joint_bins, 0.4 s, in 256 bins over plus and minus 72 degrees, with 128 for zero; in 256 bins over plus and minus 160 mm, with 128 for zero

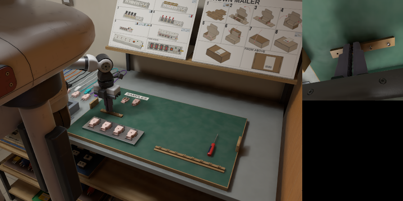R joints -72 94 100 114 90 79 139, 674 117 840, 0 -1 -100, -1 -100 1, 5. Torso joints 632. Base. Camera -130 -481 1505, 76 37 -54, 43 -90 0

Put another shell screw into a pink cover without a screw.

127 130 125 129 125 130 128 0 128 128 128 128
